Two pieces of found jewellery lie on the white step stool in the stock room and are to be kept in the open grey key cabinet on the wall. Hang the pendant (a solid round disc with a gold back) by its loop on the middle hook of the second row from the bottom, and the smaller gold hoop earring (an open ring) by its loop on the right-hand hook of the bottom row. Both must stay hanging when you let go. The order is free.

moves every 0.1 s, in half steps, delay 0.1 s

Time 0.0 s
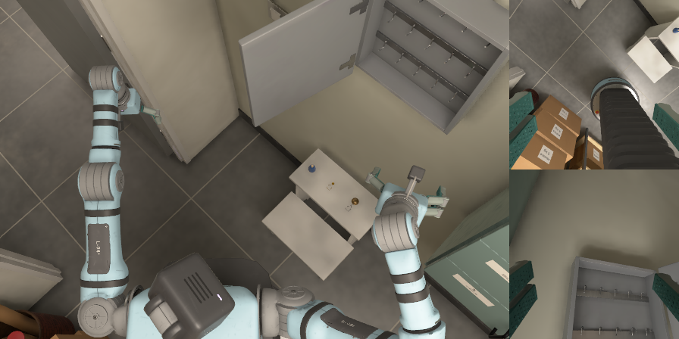C570 R565742327532573560410503544120e557727239 L399793392500600500600500500120e399746333

hold
R496504505500498500500
R485516522501492506500
R464540548500480516500
R438566573500466526500
R410588589503458538500
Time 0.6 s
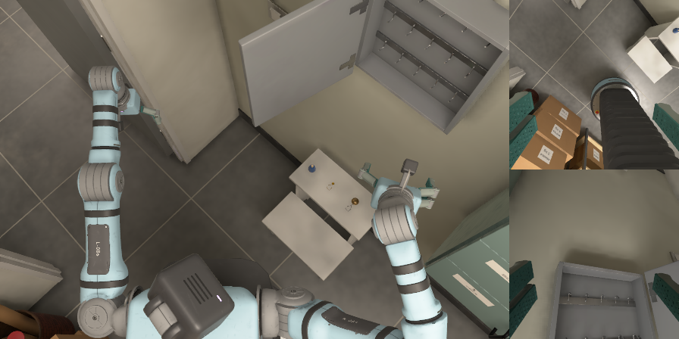C570 R558751336515576563405493531120e561729245 L399793392500600500600500500120e399747333

R380604594506452553500
R352610587508452570500
R340600568510458584500
R340580548512470598500
R357558533512486608500e543672559
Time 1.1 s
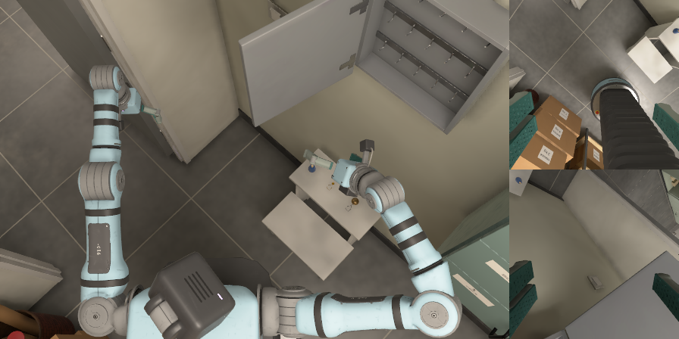C570 R520778357445557561425434495120e575750266 L399793393500600500600500500120e399747333

R390540523507504615500e523684539
R438532520499524611500e501676508
R484538520490540604500
R520550513481550595500
R546568506473556583500
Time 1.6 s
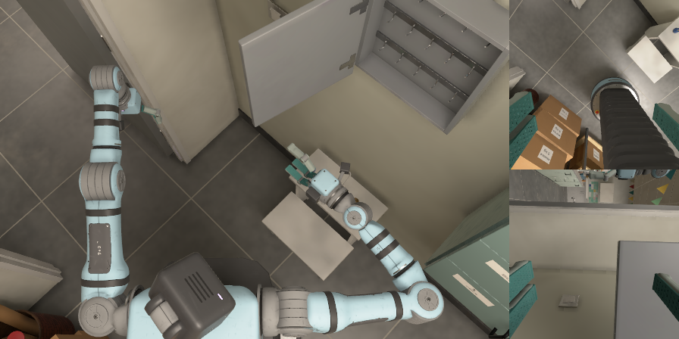C570 R507790362438493578515401503120e574796266 L399793393500600500600500500120e399747333

R561582494468558569500
R564590484467554555500
R557586476468546541500
R544570476472534529500
R526546483482522516500
